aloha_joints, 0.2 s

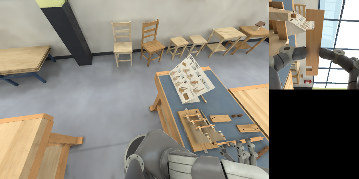R joints 57 55 -20 118 12 141 127, 361 -222 227, 69 72 1, -1 -1 100, 21, tips 0 -25 158, 30 102 174, 0 19 160, -30 95 176. Torso joints 872. Base. Camera -6 199 868, 42 33 -84, 62 -78 0
[0.990, 0.956, -0.353, 2.063, 0.215, 2.452, 2.215, 0.14, 0.000, -0.025, 0.158, 0.030, 0.102, 0.174, 0.000, 0.019, 0.160, -0.030, 0.095, 0.176, 0.872, 0.000, 0.000, 0.000]

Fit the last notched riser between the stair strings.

[0.955, 0.987, -0.361, 2.074, 0.257, 2.430, 2.198, 0.04, 0.000, -0.022, 0.156, 0.030, 0.103, 0.173, 0.000, 0.014, 0.158, -0.030, 0.096, 0.176, 0.872, 0.000, 0.000, 0.000]
